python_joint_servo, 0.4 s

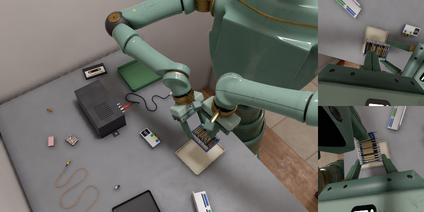R joints 78 46 -90 127 84 -64 25, 391 -57 124, 14 53 -84, 97 -25 0, 59. L joints 114 11 -112 111 -110 79 -120, 402 0 167, 12 -3 -99, -26 -96 0, 0. Torso joints 320. Base. Camera 858 106 947, -47 -32 -82, -56 83 0
right.servo_j([1.370, 0.805, -1.566, 2.218, 1.475, -1.110, 0.432])
right.gripper.move(0.059)
left.servo_j([1.996, 0.197, -1.946, 1.937, -1.927, 1.373, -2.094])
left.gripper.move(0.000)
torso.move(0.320)
base.move(0.000, 0.000, 0.000)

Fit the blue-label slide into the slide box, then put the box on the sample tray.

right.gripper.move(0.045)
left.servo_j([1.989, 0.191, -1.957, 1.939, -1.944, 1.370, -2.071])
